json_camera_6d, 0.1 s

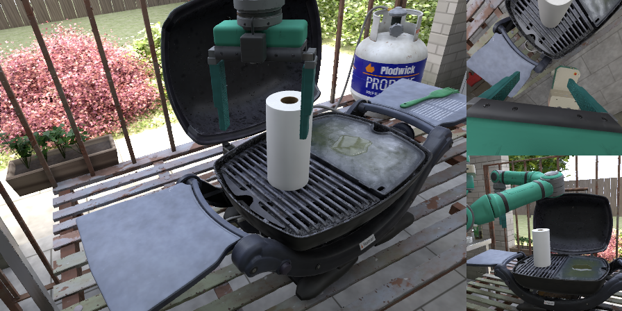R 50 -51 559, 8 83 55, 94 13 -32, 128. Camera 791, -8 -83 -55
{"arm": {"position": [0.050, -0.051, 0.559], "rotation": [0.335, -0.542, 0.771, 0.939, 0.126, -0.319], "gripper": 0.128}}

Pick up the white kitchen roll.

{"arm": {"position": [0.065, -0.043, 0.605], "rotation": [0.335, -0.544, 0.769, 0.939, 0.127, -0.318], "gripper": 0.128}}
